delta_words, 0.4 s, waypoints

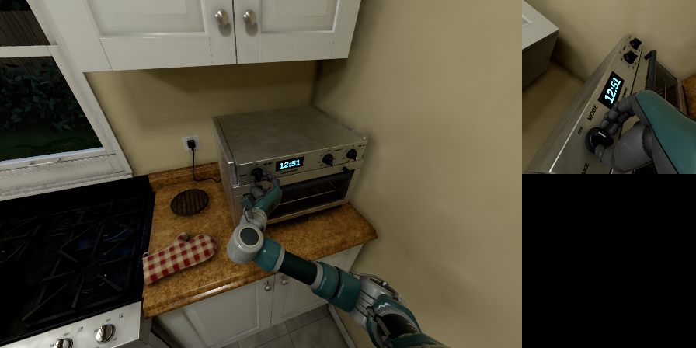R -5 378 472, -34 0 94, 94 1 34, 21, tips 15 29 125, 24 65 126, 6 65 125, -10 40 66, -22 39 59. Base. Head -14 37. Camera 1616, 0 61 79, 100 0 0

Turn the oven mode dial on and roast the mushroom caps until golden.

R left 1 away 2 close 1t499500499i500500500m500500500r500500500l500500500
